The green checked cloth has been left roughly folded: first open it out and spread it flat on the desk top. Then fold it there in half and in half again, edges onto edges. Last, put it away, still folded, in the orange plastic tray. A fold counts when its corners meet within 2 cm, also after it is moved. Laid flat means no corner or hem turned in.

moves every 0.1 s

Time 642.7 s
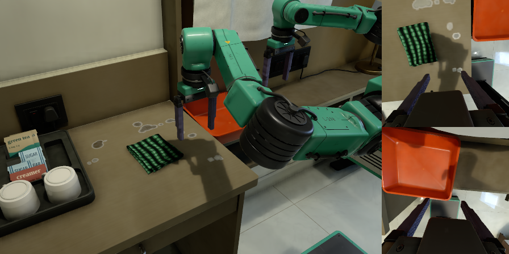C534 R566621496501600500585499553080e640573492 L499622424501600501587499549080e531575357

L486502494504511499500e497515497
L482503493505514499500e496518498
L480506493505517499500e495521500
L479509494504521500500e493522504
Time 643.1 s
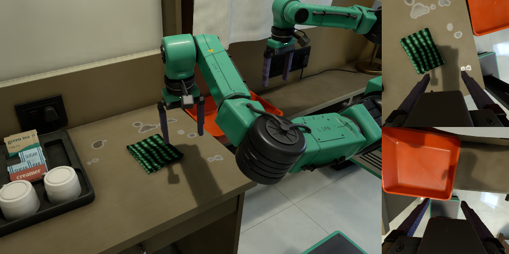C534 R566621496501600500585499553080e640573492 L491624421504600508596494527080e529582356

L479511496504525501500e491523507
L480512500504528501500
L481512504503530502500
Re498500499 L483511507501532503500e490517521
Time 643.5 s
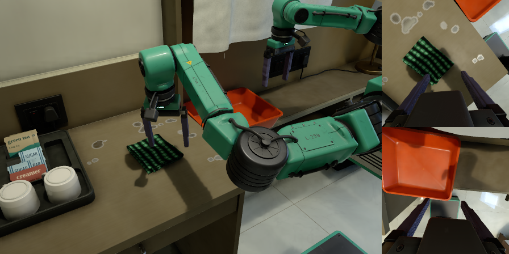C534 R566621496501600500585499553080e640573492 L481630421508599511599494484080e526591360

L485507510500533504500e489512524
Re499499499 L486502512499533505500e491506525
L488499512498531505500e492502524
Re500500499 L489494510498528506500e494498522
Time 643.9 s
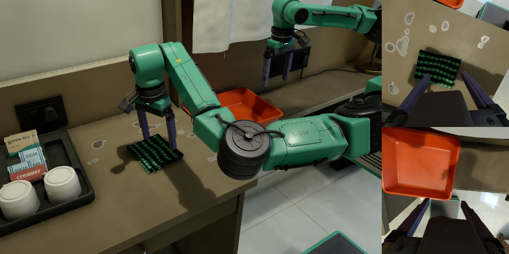C534 R566621496501600500585499553080e640572492 L475631427506600506580499440080e522594371

L491492508497525505500e495496519
Re498500499 L492491506497520505500e497495517
L494491505497515504500e499495514
L496493503498510503500e499496510
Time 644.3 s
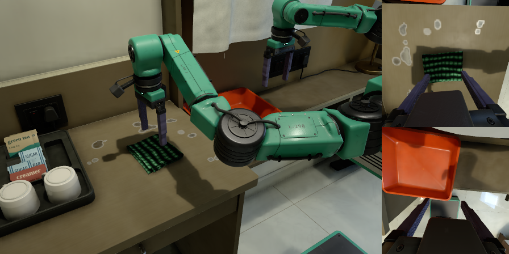C534 R566621496501600500585499553080e640572492 L471627429501600500560500420080e520592378

L499496501499505502500
hold
hold
L501499500
hold
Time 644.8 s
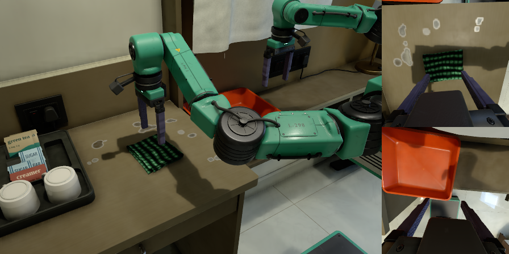C534 R566621496501600500585499553080e640572492 L471627429500600500558500418080e520592379

L502505500500500500478
L502518501
L502526502500500500470
L502525501
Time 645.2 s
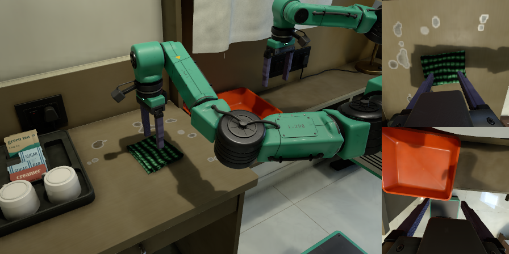C534 R566621496501600500585499553080e640572492 L471634430500600500558500418050e520593377

L502521500
L502517500
L502512500
L501505500
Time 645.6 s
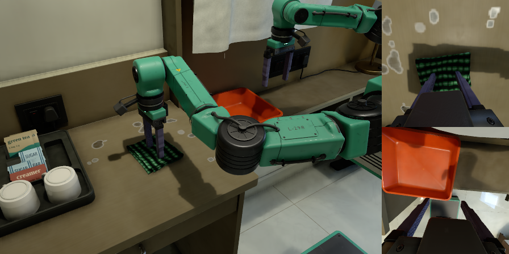C534 R566621496501600500585499553080e640572492 L471642430500600500558500418050e521595375

L503501494
L506500482500501500500
L509500471500502500500
L511500464500502500500
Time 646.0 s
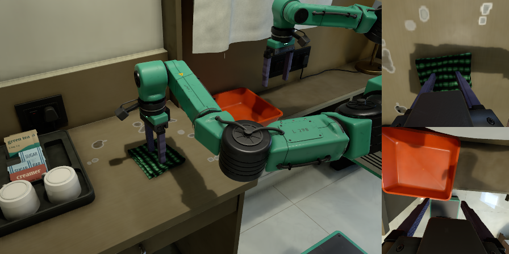C534 R566621496501600500585500553080e640572492 L473642424500600500557500418050e523594368

L512500462500503500500
L512500462500503500500
L511500465500502499500
L510500471499502499500
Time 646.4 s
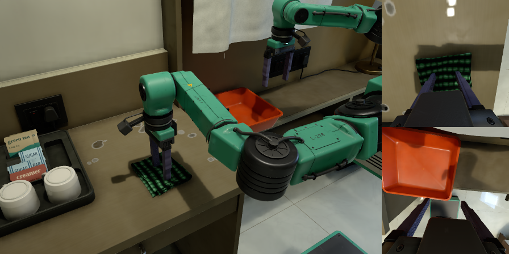C534 R566621496501600500585499553080e640572492 L478642408499600501554501416050e529590354

L507496479
L505486488
L507478491500501500490
L515476485500500500489e510501487
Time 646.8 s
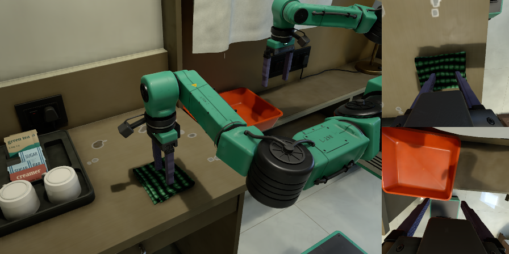C534 R566621496501600500585499553080e640572492 L480637402500600500552500415050e533588349

L519480480500500500484e513501484
L516486483e512498487
L511491489500500499500
L506495495
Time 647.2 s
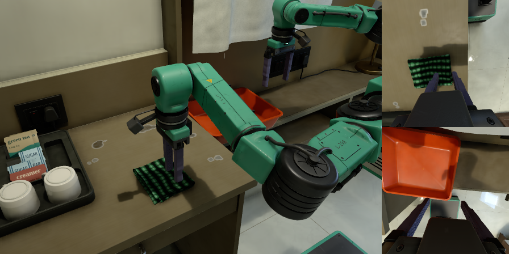C534 R566621496501600500585499553080e640572492 L487631395499600500552501415034e538587343

L502498498
L501499499
hold
hold
hold
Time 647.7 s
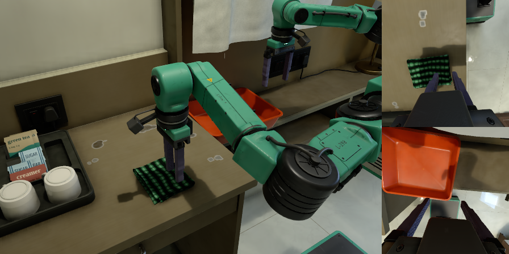C534 R566621496501600500585499553080e640572492 L487631394500600500552500415034e539587343

hold
hold
L502498500
hold
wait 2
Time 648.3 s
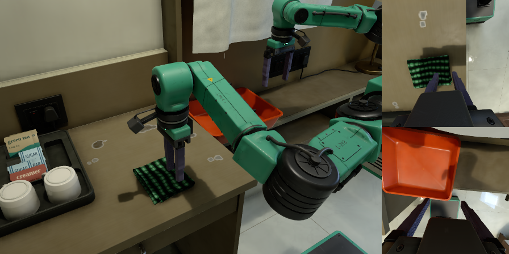C534 R566621496501600500585499553080e640572492 L487630394500600500552500415034e539587343

L504509500501500501500
L505518502
L504518501
L503515501
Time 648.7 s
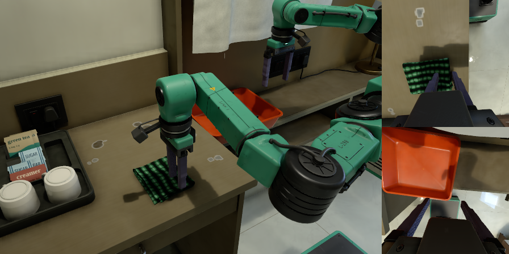C534 R566621496501600500585499553080e640572492 L489637395499600501552501415034e540587341

L502514500501500501500
L501512500
L502506500
hold
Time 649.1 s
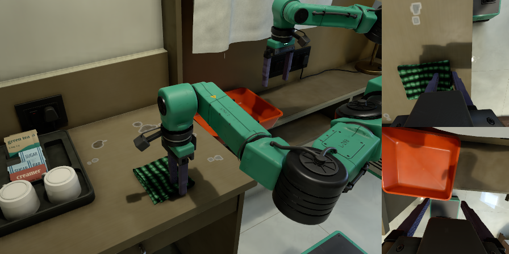C534 R566621496501600500585499553080e640572492 L489642395499600502552502415034e541587340

L501499500
L501499499500500500466
hold
hold
hold
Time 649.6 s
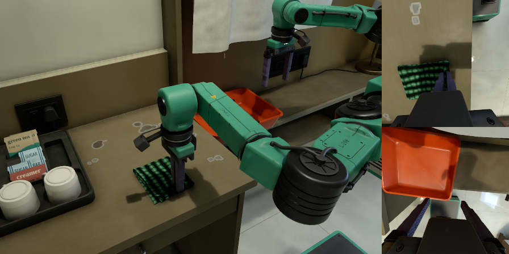C534 R566621496501600500585499553080e640572492 L489642395499600502552502415007e541587340

L501499500
hold
L501498500
L501492500
L501486500
L501489500
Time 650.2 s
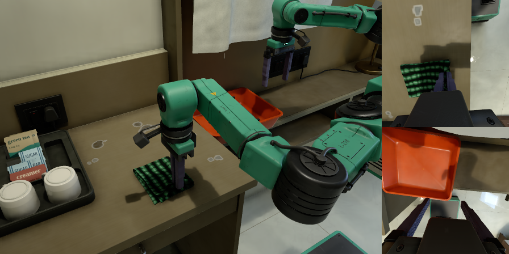C534 R566621496501600500585499553080e640572492 L489639395499600502552502415007e541587340

L501495500
hold
L501498499
hold
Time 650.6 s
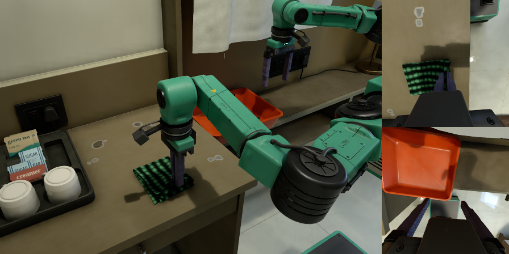C534 R566621496501600500585499553080e640572492 L489638395499600502552502415007e541587341

hold
hold
L496490508
L491480517499500499500
L487475524
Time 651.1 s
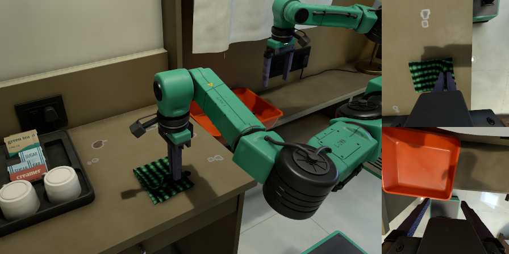C534 R566621496501600500585499553080e640572492 L486634399500600501552501415007e537587344

L483474530499500501500
L480477534500500503500
L479482536501500504500
L478489537501500504500
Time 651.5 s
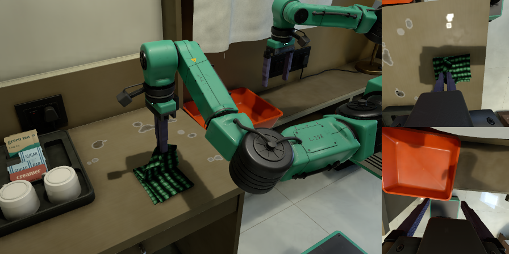C534 R566621496501600500585499553080e640572492 L478624413498600501552502415006e526590360

L478496538500500504500
Re499502500 L478505538498500503500e488504547
L479511536497500502500
L481516531498500503500
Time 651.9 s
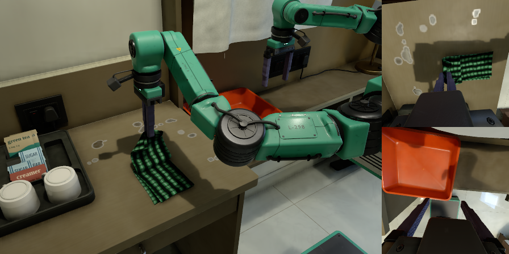C534 R566621496501600500585499553080e640572492 L468626429496600498552501415006e520593381

L484520526498500505500
L487523522498500508500
L489525519498500510500
L490523514499500509500
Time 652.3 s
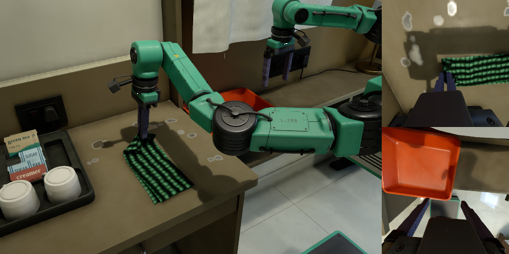C534 R566621496501600500585499553080e640572492 L461636440487599495552502415006e520596391

L493518511500500507534
L497509506500500504500
hold
L501499500500500501500
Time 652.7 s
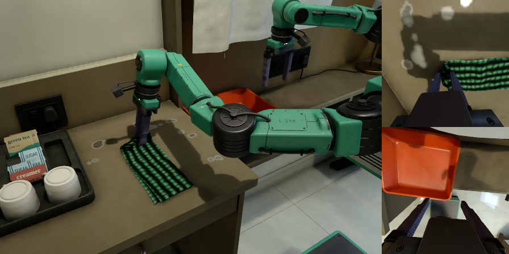C534 R566621496501600500585499553080e640572492 L459641443481598494552505415038e520597392

hold
hold
hold
hold
L496498507497500506500
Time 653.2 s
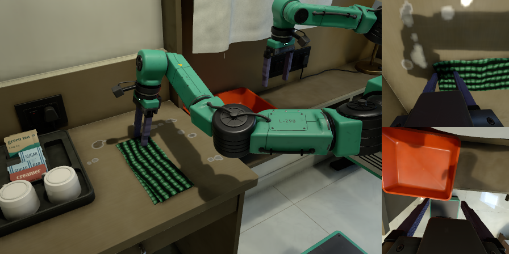C534 R566621496501600500585499553080e640572492 L459641443479598493552505415040e520598392

L492496515494500510500
L494486514495500509500
L498477505497499504497
L504477489502491497500
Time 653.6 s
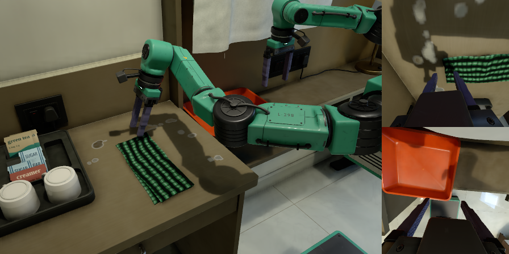C534 R566621496501600500585499553080e640572492 L456635448471595487554505416038e521596399

L510482475507482491500
L514486466510477488496
L516489464510475487493
L517491464509475487500e499495469
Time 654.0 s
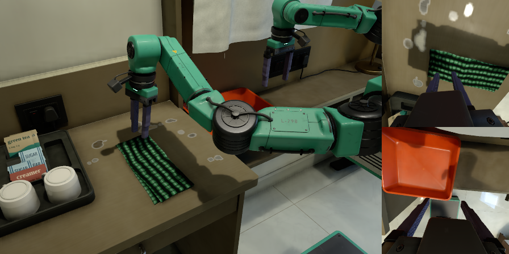C534 R566621496501600500585499553080e640572492 L462630433491599495580504440030e520594390

L517493464508474489500
L516495464506472493500
L514497464502470497505
L514499465500470499500
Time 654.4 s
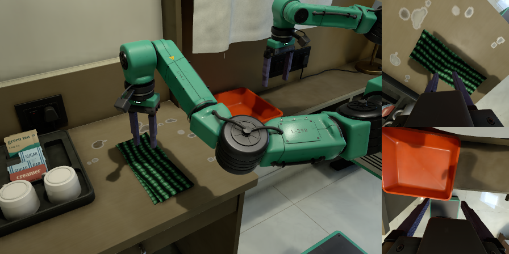C534 R566621496501600500585499553080e640572492 L468628418499600500598501479035e521593373

L515500465500470499500
L515500464500469499500
L514501465500469499504
L513501466500471499500
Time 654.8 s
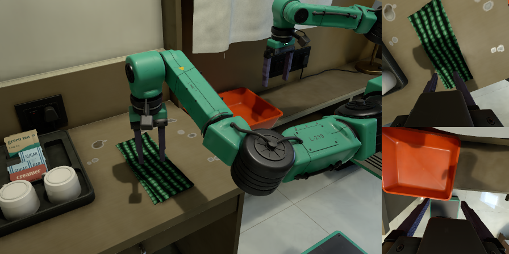C534 R566621496501600500585499553080e640572492 L473629403499600500597500525039e527590357

L513500468500473499500
L510499476500478500500
L507499484500485500500
L505500491500492499500
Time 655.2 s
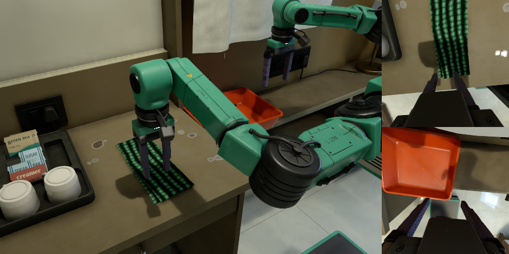C534 R566621496501600500585499553080e640572492 L477629393500600500585500552039e534587348

hold
L501499499
hold
hold
hold
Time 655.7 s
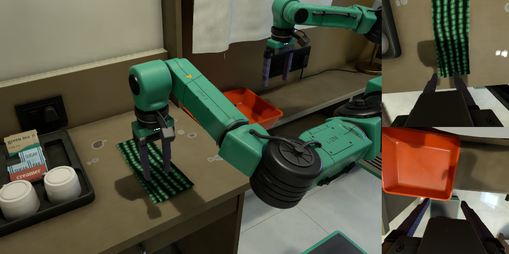C534 R566621496501600500585499553080e640572492 L477629393500600500585500553039e534587348

L507510493500500500492
L512521488500500500488
L511523488
L508520492
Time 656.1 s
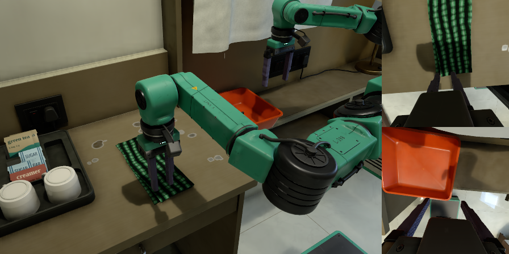C534 R566621496501600500585499553080e640572492 L480636389500600500585500553027e539585343

L504518496
L502515499
L501508499
L501501499500500501500
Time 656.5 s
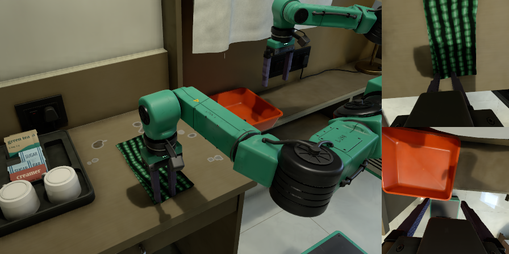C534 R566621496501600500585499553080e640572492 L481643388500600500585499553027e540584342

hold
hold
L501500500500500500490
L501500500500500500490
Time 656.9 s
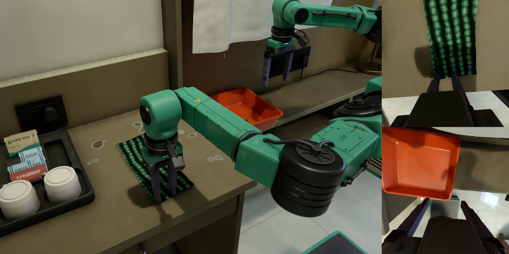C534 R566621496501600500585499553080e640572492 L481643388500600500585500553026e540584342

L501500500500500500490
L501500500500500500491
L501500500500500500492
hold
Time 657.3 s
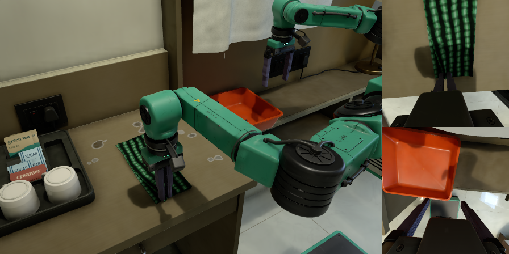C534 R566621496501600500585499553080e640572492 L481643388500600500585500553007e540584342

L501500499500500500495
hold
hold
L501495500
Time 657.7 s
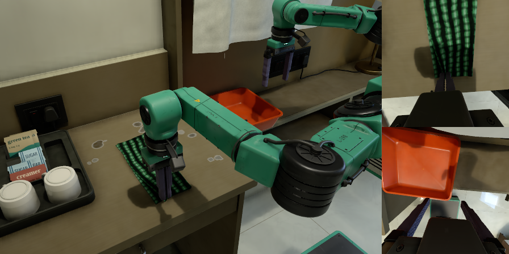C534 R566621496501600500585499553080e640572492 L481643388500600500585500553003e540584342

L501491500e498504501
L501492500
L501495500
hold
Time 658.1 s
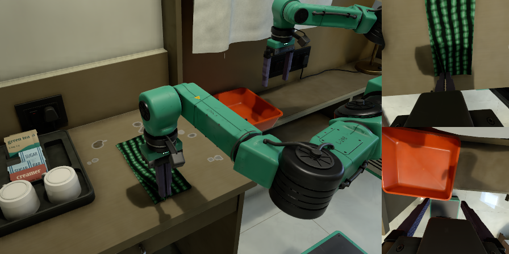C534 R566621496501600500585499553080e640572492 L481640388500600500585500553003e540585342

hold
hold
L508489504
L516479510
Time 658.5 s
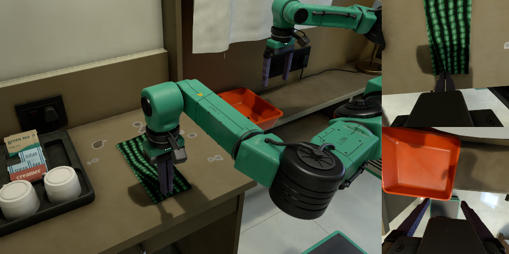C534 R566621496501600500585499553080e640572492 L483637390500600500585500553003e540585341

L525476515
L532478519
L535485522
L536493523
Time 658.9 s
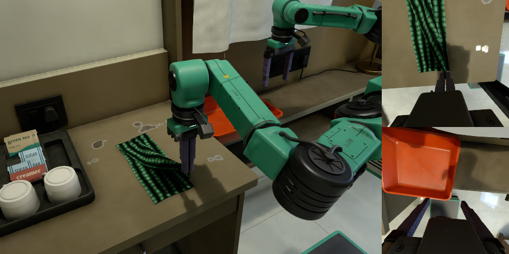C534 R566621496501600500585499553080e640572492 L497630398499600500585501553003e542584340

L536503522
L534512521
L529519518e498502502
L523522514e499503500
